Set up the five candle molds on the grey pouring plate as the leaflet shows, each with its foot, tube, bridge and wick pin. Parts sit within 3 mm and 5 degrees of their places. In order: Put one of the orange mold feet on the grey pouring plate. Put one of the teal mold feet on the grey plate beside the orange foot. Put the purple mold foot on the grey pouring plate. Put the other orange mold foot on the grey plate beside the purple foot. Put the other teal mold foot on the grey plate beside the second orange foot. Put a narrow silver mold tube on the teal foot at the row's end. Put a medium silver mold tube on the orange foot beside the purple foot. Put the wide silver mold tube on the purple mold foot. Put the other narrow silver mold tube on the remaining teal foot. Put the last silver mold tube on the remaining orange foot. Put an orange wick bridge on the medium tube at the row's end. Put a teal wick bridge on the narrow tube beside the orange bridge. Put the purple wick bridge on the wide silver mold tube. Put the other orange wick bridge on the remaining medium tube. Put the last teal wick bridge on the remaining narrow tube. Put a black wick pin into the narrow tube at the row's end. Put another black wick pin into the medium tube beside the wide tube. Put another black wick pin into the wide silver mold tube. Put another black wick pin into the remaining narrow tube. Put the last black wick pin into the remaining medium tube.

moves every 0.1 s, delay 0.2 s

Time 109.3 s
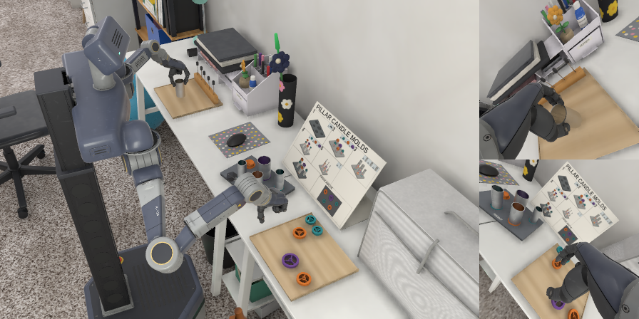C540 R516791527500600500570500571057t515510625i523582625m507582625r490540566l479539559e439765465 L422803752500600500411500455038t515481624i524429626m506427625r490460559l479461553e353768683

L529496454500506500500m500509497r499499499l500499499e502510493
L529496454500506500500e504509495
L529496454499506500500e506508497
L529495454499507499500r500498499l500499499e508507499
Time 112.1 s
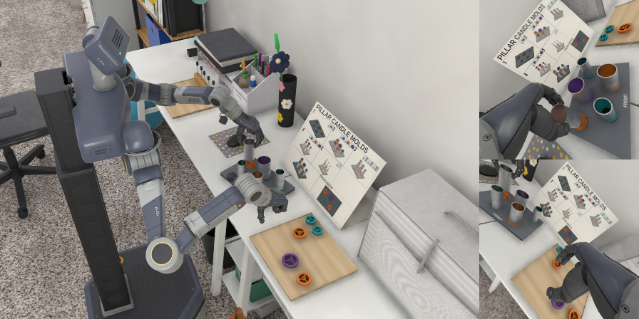C540 R516791527500600501570499571057t515510625i523582625m507582625r490540566l479539559e439765465 L502799630500600500401500513038t515481624i524429625m506427625r490457556l478458551e415771678

hold
L498499501501500500500
L498499502
L498499501500500500500
L499499501
hold
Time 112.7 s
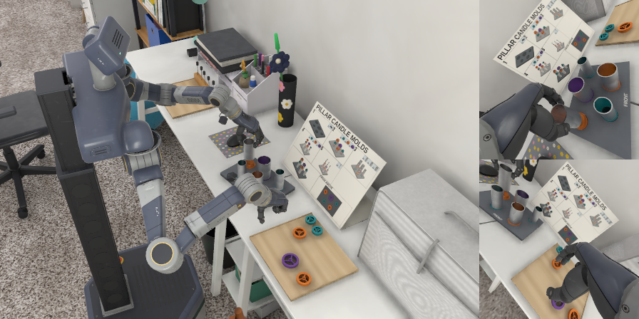C540 R516791527500600501570499571057t515510625i523582625m507582625r490540566l479539559e439765465 L501799630500600501401500513038t515481624i524429625m506427625r490457556l478458551e415771678

hold
L500508500
L501517499
L500518500
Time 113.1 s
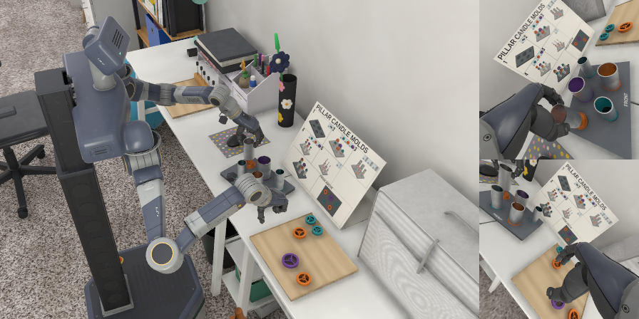C540 R516791527500600501570499571057t515510625i523582625m507582625r490540566l479539559e439765465 L501799630500600500401500513038t515481624i524429625m506427625r490457556l478458551e415771678

L500514500
L499511500
L499509500
L499505501
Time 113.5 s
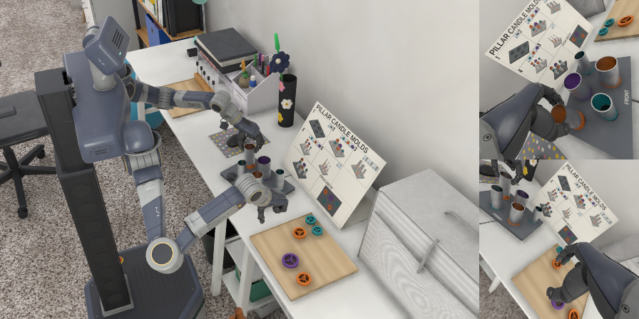C540 R516791527500600501570499571057t515510625i523582625m507582625r490540566l479539559e439765465 L502806630500600500401500513038t515481624i524429625m506427625r490457556l478458551e413775677

hold
hold
L499500500
hold
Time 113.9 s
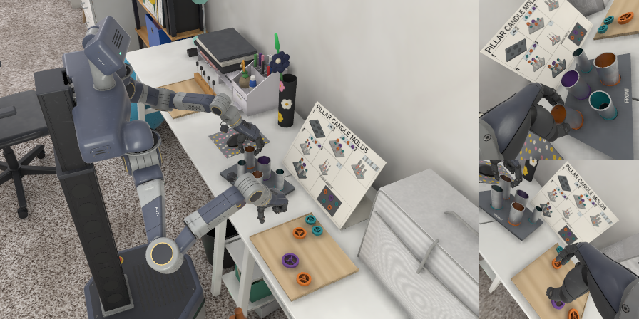C540 R516791527500600501570499571057t515510625i523582625m507582625r490540566l479539559e439765465 L502808630500600500401500513038t515481624i524429625m506427625r490457556l478458551e412776676

hold
R503502502499497500500 Lt500491499i500504499m500504499
R508507504499494500500 L499500501500499500500t499500500i500501500m500501500
R513511505500490500500 Lt500502500i500499500m500499500
R517514507500486500500 Lt500502500i500497500m500497500
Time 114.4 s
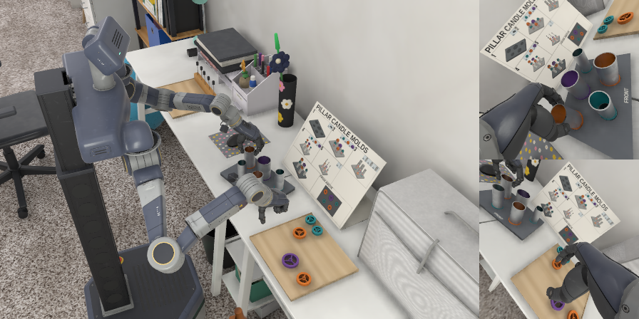C540 R518793527500600500567500574057t515510625i523582625m507582625r490540566l479539559e442765465 L502808630500600500401500512039t515482625i524429625m506427625r490457556l478458551e412776676

R520517508500484499500 L499500500500499500500t500503500i500496500m500496500
R521518508500484499500 L499498500t500506500i500490500m500493500r500501502l500501501
R521518508500484500500 L499490500t500504500i500492500r500503504l501503503
R522517508500484500500e529494515 L498481502r500501505l500501504e505490506
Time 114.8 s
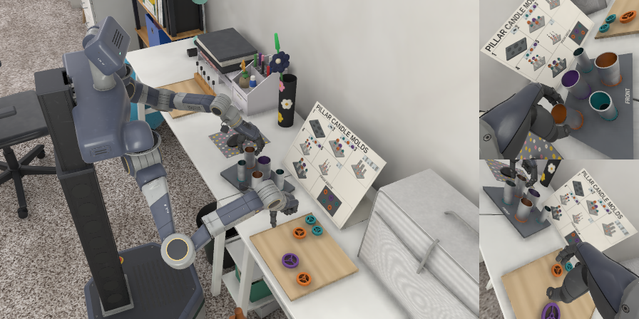C540 R527800531500600500548500588057t515510625i523582625m507582625r490540566l479539559e451766470 L502808630500600500401500511048t515486625i524424626m506422625r490457556l478458551e413776676

R522517508500484499500 L493474508r500501503l500501503e501488510
R521517507500484499500 L486471516r500500502l501501505e494489512
R519516507499484499500 L477478526r500500502e480496514
R517515507499486499500 L470487535499499500500r500500502l501500504e467501514
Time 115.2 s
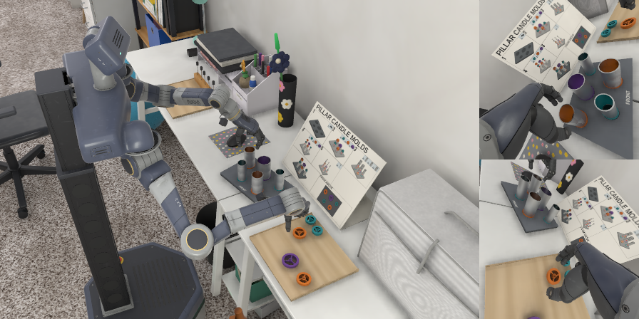C540 R536808534500600500528500596057t515510625i523582625m507582625r490540566l479539559e461764475 L500800632500600501401500511055t515488625i524418625m506419625r490459561l478460555e413773678

R513510505500490500500 L467491539r500500502l500500502
R508506503500494500500 L467492539r500500502
R503503501500497499500 L468492538r500500502
L468491538r500500502e464498506
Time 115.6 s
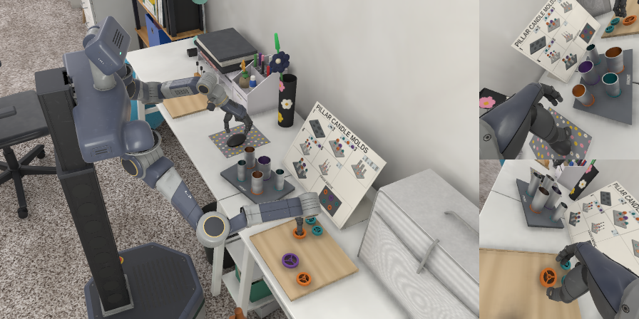C540 R543814536500600500509500600057t515510625i523582625m507582625r490540566l479539559e472761485 L486793650501600499400501510055t515488625i524418625m506419625r490459564l479461559e395774685

R499499500 L468491538500499501500
L468491539r500501501
L468492539
L468492538
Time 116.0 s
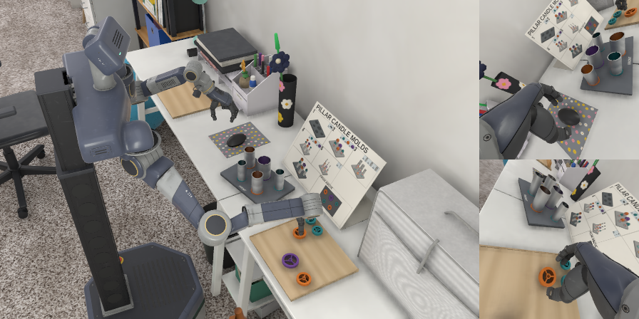C540 R544814536500600500508500600057t515510625i523582625m507582625r490540566l479539559e473762486 L472790667500600500400500509055t515488625i524418625m506419625r490459566l478461559e378774686

L470495536e472496497
L474498532500499500500e476496497
L483506520
L492511508
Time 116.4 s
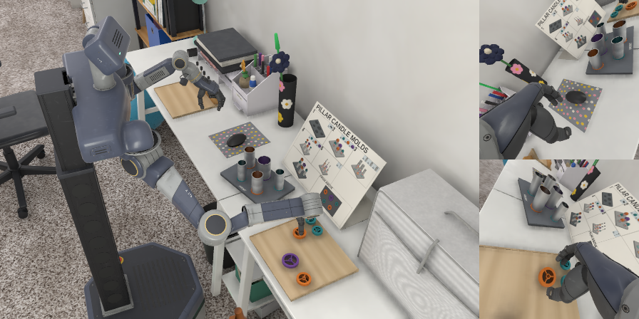C540 R544814536500600500508500600057t515510625i523582625m507582625r490540566l479539559e473761486 L459788683500600499400500508055t515488625i524418625m506419625r490460566l478461559e365773684

L498509502
hold
hold
hold
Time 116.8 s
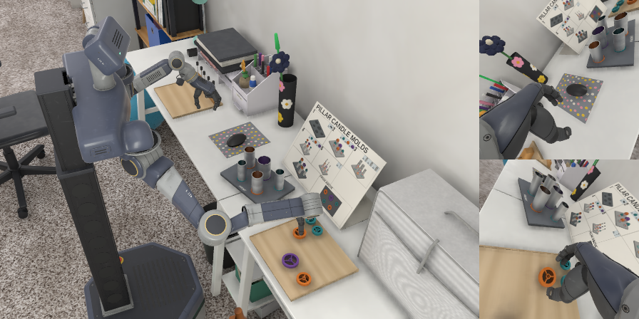C540 R544814536500600500508500600057t515510625i523582625m507582625r490540566l479539559e473762486 L457791685500600499400500508055t515488625i524418625m506419625r490460566l478461559e363775682

hold
hold
L499499499
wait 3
R499507500
R499514500
R499517500
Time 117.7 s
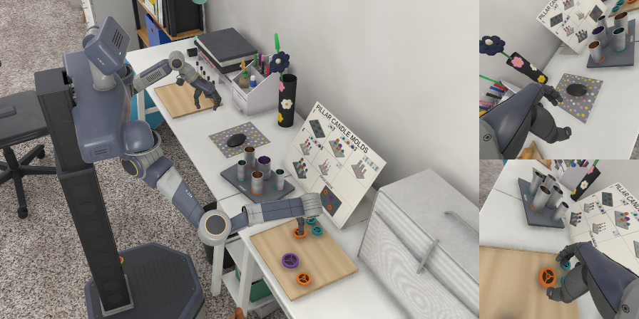C540 R544814536500600500508500600057t515510625i523582625m507582625r490540566l479539559e473762486 L457791685500600499400500508055t515488625i524418625m506419625r490460566l478461559e363775682

R499517500
R499515500500500500500
R499512500
R499506500
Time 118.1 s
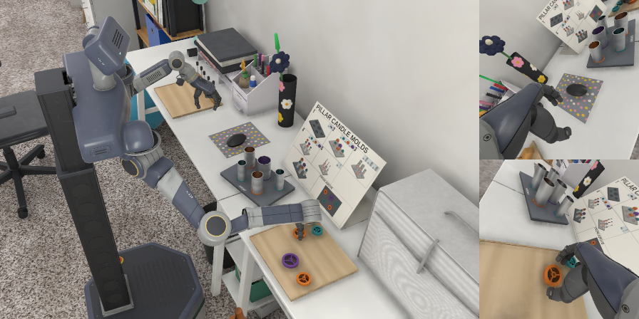C540 R544823536500600500508500600057t515510625i523582625m507582625r490540566l479539559e472765488 L457791685500600499400500508055t515488625i524418625m506419625r490460566l478461559e363775682

hold
hold
Rt500504500i500496500m500496500
Rt500505500i500495500m500495500
R499500500500501500500i500495500m500495500
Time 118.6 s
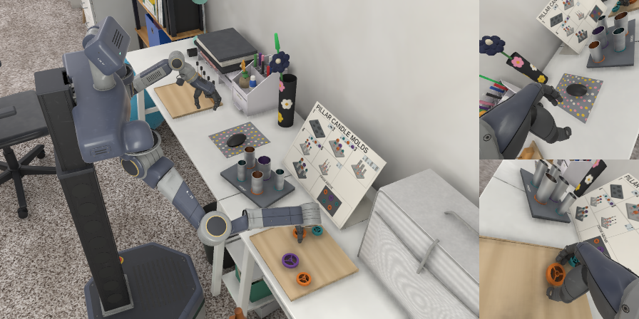C540 R544825536500600500508500600056t515511625i523582625m507582625r490540566l479539559e472766489 L457791685500600499400500508055t515488625i524418625m506419625r490460566l478461559e363775682

Rt500504500i500495500m500495500
Rt500504500i500495500m500495500
Rt500504500i500495500m500495500
R500499500500501500500t500499500i500498500m499500500
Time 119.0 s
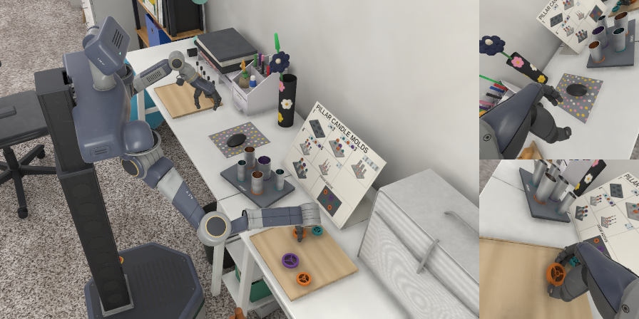C540 R544825536500600500509500600044t515516625i523575625m507575625r490540566l479539559e472766489 L457791685500600499400500508055t515488625i524418625m506419625r490460566l478461559e363775682

Rt500507499i500498499m500498499r500500499
Rt501514498i500495499m500495499r500500497l501501498
R499497499500501500500t501519497i499493499m500492498
R499489499i499492499r500500497l501501497
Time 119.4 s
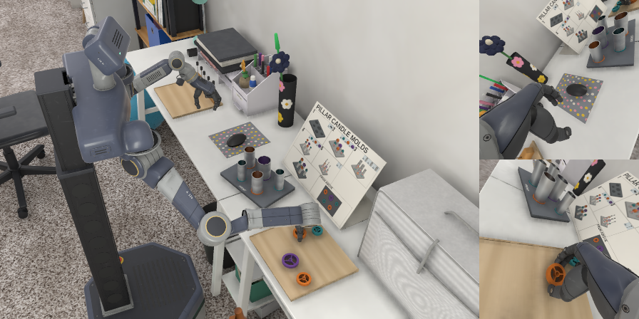C540 R544825537500600500510500600042t515517624i524574625m506574625r490540565l479539559e472766489 L457791685500600499400500508055t515488625i524418625m506419625r490460566l478461559e363775682

R499479500500501499500t501518496i499490498m499490497r500500497e500491492
R497467503500502498500r500500497l500500498e499487488
R495460507499503498500r500500497l500500498
R489465521499503498500m500491498r500500497l500500498
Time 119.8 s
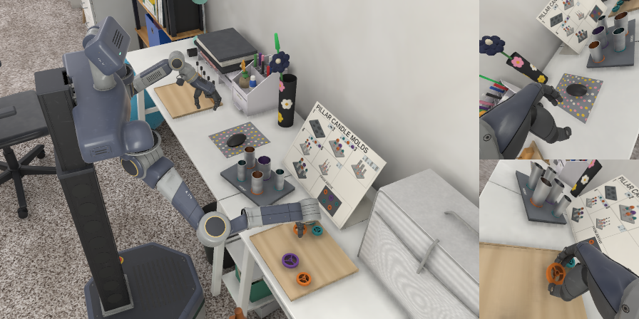C540 R544818537501600500511500599041t515518624i524574625m506574625r490540562l479540556e472764487 L457791685500600499400500508055t515488625i524418625m506419625r490460566l478461559e363775682

R482476536500504497500
R479485544500504497500r500501498l500501498e500501500
R478489546499503498500e504499504
R478491547499503498500e507500508
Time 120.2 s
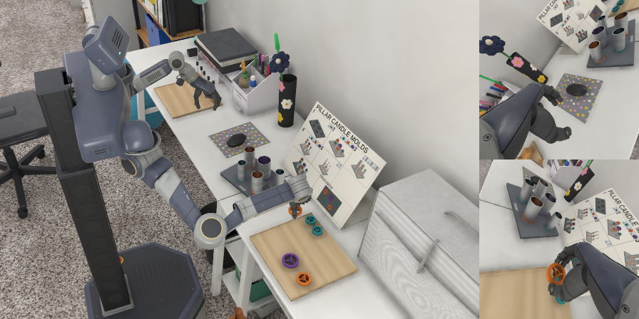C540 R537804551505600498518501598040t515518624i524574625m506573625r490540558l479540553e470761483 L457791685500600499400500508055t515488625i524418625m506419625r490460566l478461559e363775682

R478491547500503498500r499501498l500501498e509500510
R478491547500503498500e512498513
R478491546500504497500e514496517
R478491546500504497500r500502499e515496520
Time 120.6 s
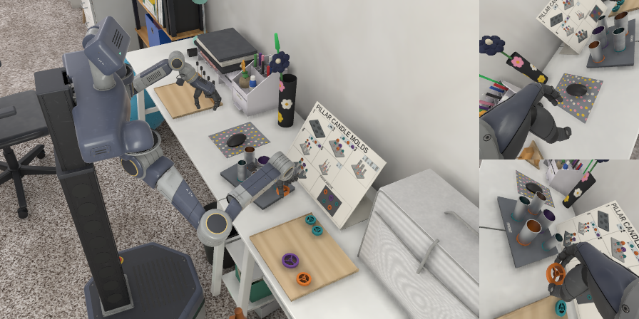C540 R528801572508600497522502598040t515518624i524574625m506573625r490541556l478542551e474761487 L457791685500600499400500508055t515488625i524418625m506419625r490460566l478461559e363775682

R478491546500503498500e517495525
R478492546500503498500e518494529
R478492546500504498500e518494532
R478491546500504497500e517494536
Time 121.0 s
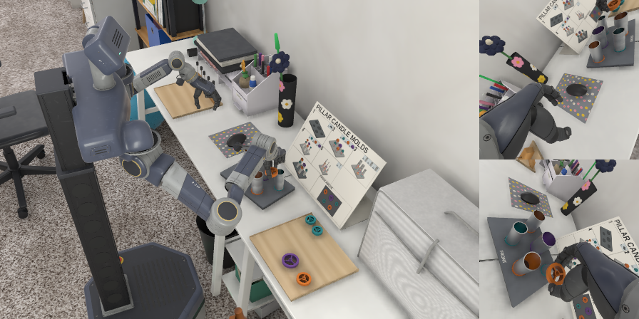C540 R519797593512599495527501596040t515518624i524574625m506573625r490543555l478542551e481758497 L457791685500600499400500508055t515488625i524418625m506419625r490460566l478461559e363775682

R478490546500503497500e515494540
R478491546500503498500e513492543
R479492545500503498500e511491545
R479494543500503497500e507492545
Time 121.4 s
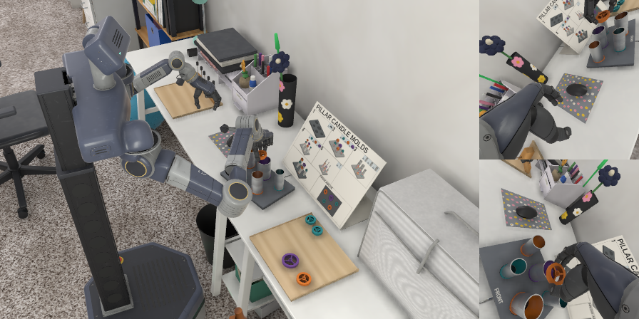C540 R510794611515599494531501595040t515518624i524574625m506573625r490543555l478542551e487756510 L457791685500600499400500508055t515488625i524418625m506419625r490460566l478461559e363775682

R481497538500503497500e503494541
R488505523500503498500
R494512509500502499500
R498509501
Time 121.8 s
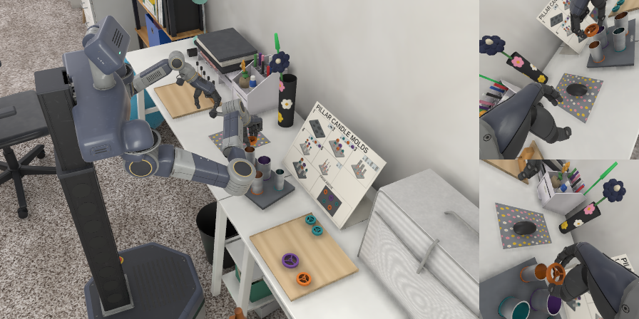C540 R502793630518598492537501593040t515518624i524574625m506573625r490543555l478542551e490753531 L457791685500600499400500508055t515488625i524418625m506419625r490460566l478461559e363775682

hold
hold
hold
R499507499500500499500
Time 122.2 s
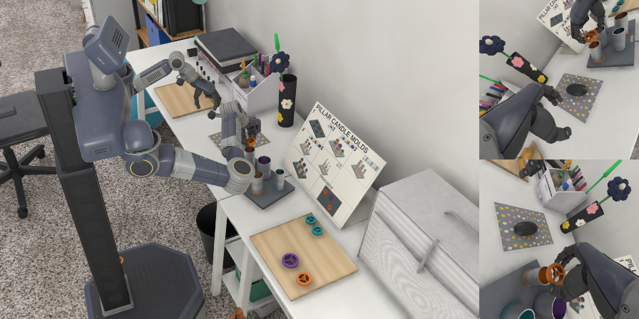C540 R501795630519598492537500593040t515518624i524574625m506573625r490543555l478542551e490754532 L457791685500600499400500508055t515488625i524418625m506419625r490460566l478461559e363775682

R499514499
R499514499
R499510499
R499506498
